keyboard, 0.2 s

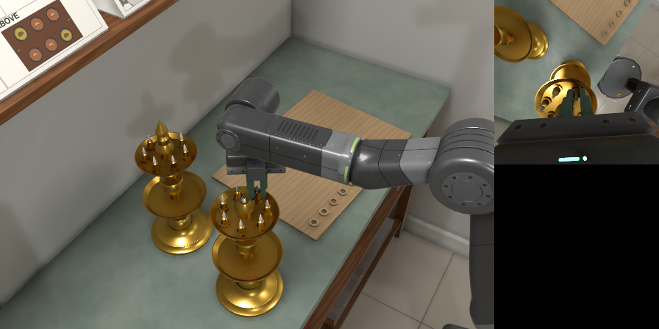R -11 810 716, 0 100 0, 100 0 0, 12. Base. Camera 1912, -3 72 70, 100 4 0

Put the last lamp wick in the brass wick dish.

> f4 z10
